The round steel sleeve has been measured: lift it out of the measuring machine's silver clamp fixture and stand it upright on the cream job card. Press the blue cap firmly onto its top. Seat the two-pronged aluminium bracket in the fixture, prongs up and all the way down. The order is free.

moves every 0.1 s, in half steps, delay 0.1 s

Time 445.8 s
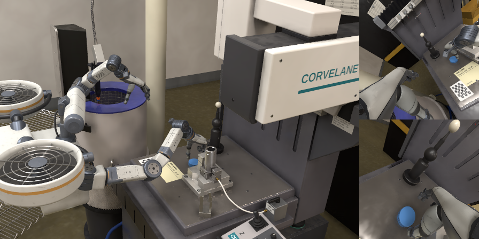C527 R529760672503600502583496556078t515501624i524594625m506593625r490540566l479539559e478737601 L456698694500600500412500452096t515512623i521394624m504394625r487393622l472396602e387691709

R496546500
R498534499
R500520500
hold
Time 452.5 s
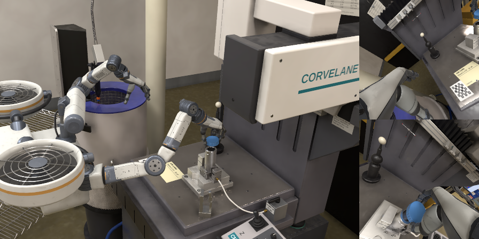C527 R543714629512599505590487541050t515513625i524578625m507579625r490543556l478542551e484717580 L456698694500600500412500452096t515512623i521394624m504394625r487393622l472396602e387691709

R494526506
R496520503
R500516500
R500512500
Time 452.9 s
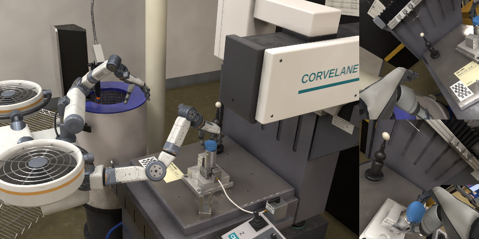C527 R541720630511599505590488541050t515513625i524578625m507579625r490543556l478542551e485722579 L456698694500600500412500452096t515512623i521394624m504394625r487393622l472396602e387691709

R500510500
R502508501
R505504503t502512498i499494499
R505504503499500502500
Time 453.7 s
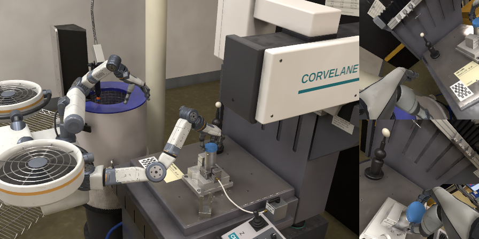C527 R542722631509599504591490541051t516512624i524577625m507577625r490543556l478542551e485722580 L456698694500600500412500452096t515512623i521394624m504394625r487393622l472396602e387691709

R497508501498500508500
Rt500514499i499495500
hold
hold
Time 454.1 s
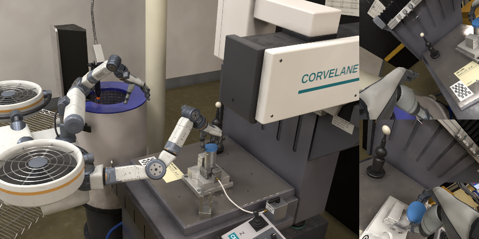C527 R542723631505600503591494541050t516513624i524578625m507578625r490543556l478542551e484721581 L456698694500600500412500452096t515512623i521394624m504394625r487393622l472396602e387691709

R501502498
R503500499
R503498499
R503498499
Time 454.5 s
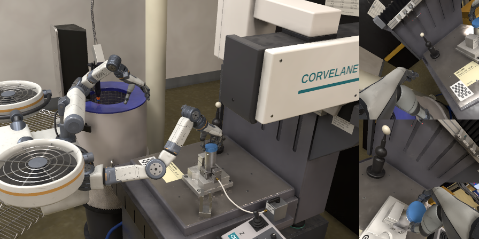C527 R542723631505600503591494541051t516513624i524579626m507579625r490543556l478542551e484721582 L456698694500600500412500452096t515512623i521394624m504394625r487393622l472396602e387691709

R505500498
R505502498
R503504499t499513499
R503506499
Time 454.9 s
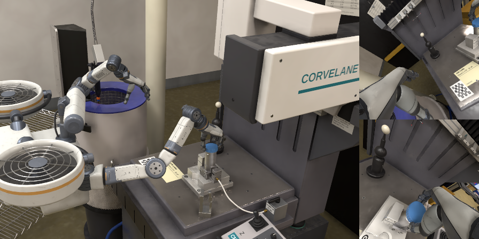C527 R543723631504600503591495541051t516512624i524578626m507578625r490543556l478542551e484720582 L456698694500600500412500452096t515512623i521394624m504394625r487393622l472396602e387691709

R501508498
R501508498
hold
hold
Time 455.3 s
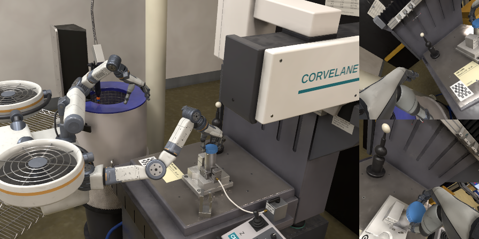C527 R543724630505600503591495541051t515512625i523578626m507578626r490543556l478542551e485721581 L456698694500600500412500452096t515512623i521394624m504394625r487393622l472396602e387691709

hold
R498504499t500522497i499491499m500491498r500500501
R497506501t501533492i499486497m499486496
R497510501t501533492i499485497m499485496
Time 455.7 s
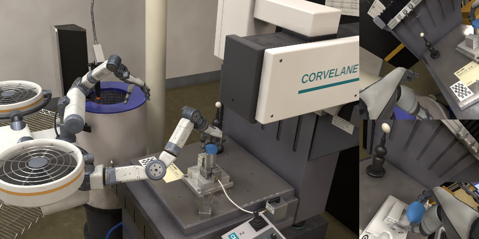C527 R543724630505600503591495541050t515513625i523578626m507578626r490543556l478542551e485722581 L456698694500600500412500452096t515512623i521394624m504394625r487393622l472396602e387691709

R500514500t502534492i499483497m499483496
R500516500m500483495r500501499
R500520500m500482495
R502524501
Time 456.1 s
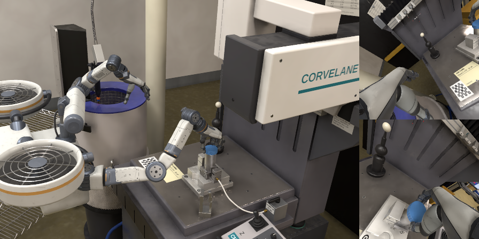C527 R542726630505600503591494541049t514515624i524578625m506579626r490543557l478542551e485723580 L456698694500600500412500452096t515512623i521394624m504394625r487393622l472396602e387691709

R502528501
R502530501
R502532501
R502532501
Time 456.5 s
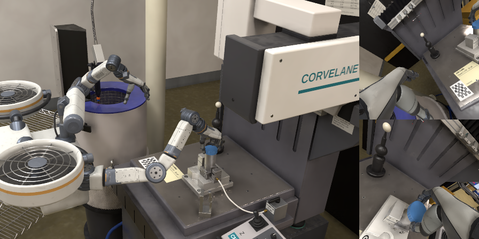C527 R542726630506600504591493541049t514515624i524578625m506579626r490543556l478541551e485724580 L456698694500600500412500452096t515512623i521394624m504394625r487393622l472396602e387691709

R502532501
hold
hold
R502522501
R502512501
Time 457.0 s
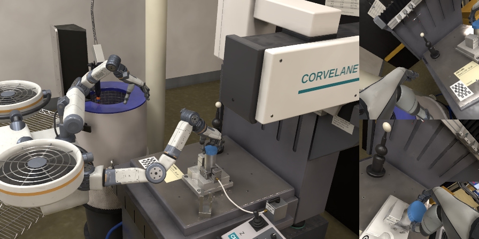C527 R542726630506600504591493541049t514515624i524578625m506579626r490543556l478541551e485725580 L456698694500600500412500452096t515512623i521394624m504394625r487393622l472396602e387692709

R502504501
R502500501
R500496500
R500494500
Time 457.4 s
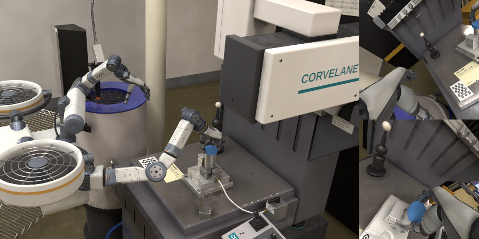C527 R542726631504600503591495541049t514514624i525577625m506579626r490543556l478541551e485723581 L456698694500600500412500452096t515512623i521394624m504394625r487393622l472396602e387692709

hold
R500494500
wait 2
Rt511483499i501513500m501512501
Rt511482500i501512500m501513501
Rt510477499i501513500m501513501
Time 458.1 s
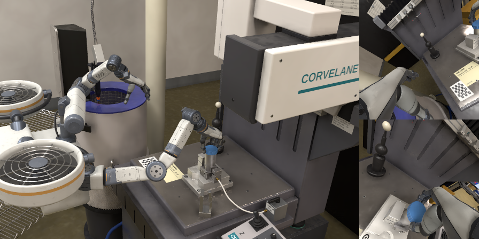C527 R543726630504600503591495541051t515513625i525578626m507579626r490543556l478541551e485723581 L456698694500600500412500452096t515512623i521394624m504394625r487393622l472396602e387691709

Rt509480497i501513499m500513500
Rt510481494i499513498m499514499
Rt511482491i499513497m498514498
Rt512483490i498513496m498514498
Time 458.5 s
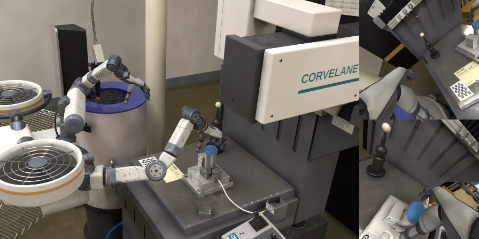C527 R543725631505600503591494541096t530485622i526597625m507598627r490543556l478541551e485722581 L456698694500600500412500452096t515512623i521394624m504394625r487393622l472396602e387691709

Rt510488491i499513496m498513497
Rt508493494i500513495m499513496
Rt511496494i501512495m499513496
Rt512499496i501512494m500513495
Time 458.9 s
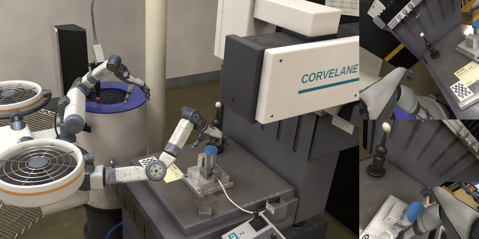C527 R542725631505600503591495541096t543469612i524613620m505615623r490543556l478541551e485722581 L456698694500600500412500452096t515512623i521394624m504394625r487393622l472396602e387691709

Rt512500495i501511493m500513494
R500496500t511499494i500509494m500513493
R502478497t510497492i500508494m500512492
R506462490t507499496i501508493m500510494
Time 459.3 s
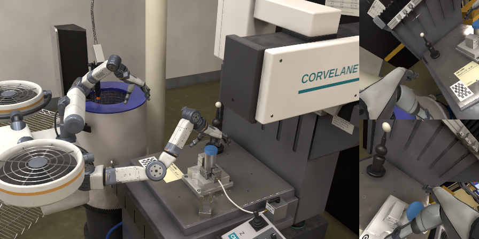C527 R542725630505600503591495541096t559470607i525628612m505632616r490543556l478541551e485722581 L456698694500600500412500452096t515512623i521394624m504394625r487393622l472396602e387691709

R520470461t506500497i501506494m500507495
R537490429502502501500t506501497i501507493m500505497
R549506413510510503500t510502495i501508492m500504498
R550512411514516503500t510502494i501507492m500503498
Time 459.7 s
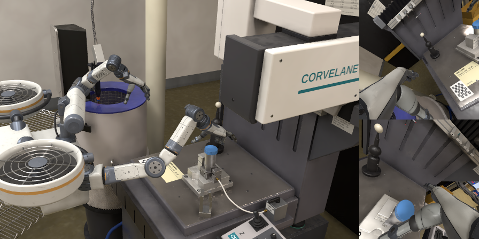C527 R547719622504600503591495541096t568469602i526636604m505643609r490543556l478541551e484717578 L456698694500600500412500452096t515512623i521394624m504394625r487393622l472396602e387691709

R552518412516520504500t509502495i500504495m500503498
R552526417516520504500t510502493m500504497
R555544427516520504500t509502494m500503498
R554562448516520504500t510502492m500503498
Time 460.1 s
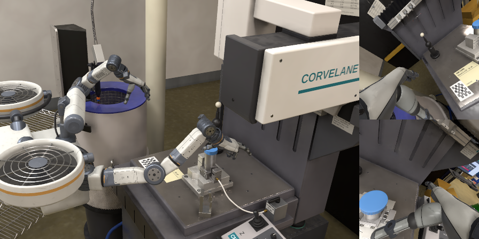C527 R558723603502599515596494527096t580472595i527643597m505648607r490543556l478541551e485718569 L456698694500600500412500452096t515512623i521394624m504394625r487393622l472396602e387691709

R554578469516520504500t508502493m500503498
R551584487516520504500m500503497
R544582499516520504500m500503497
R535578508514518503500
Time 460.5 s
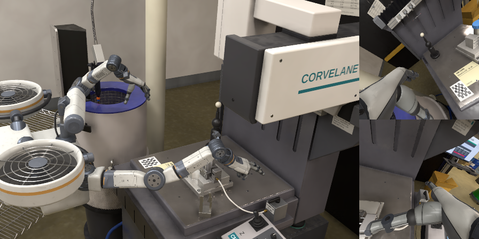C527 R569739595501596527599496512096t591476587i527643597m505652604r490543556l478541551e485722568 L456698694500600500412500452096t515512623i521394624m504394625r487393622l472396602e387691709

R528564511511514501500m500501499
R520548509508510502500
R510524506
R503508502501502498500
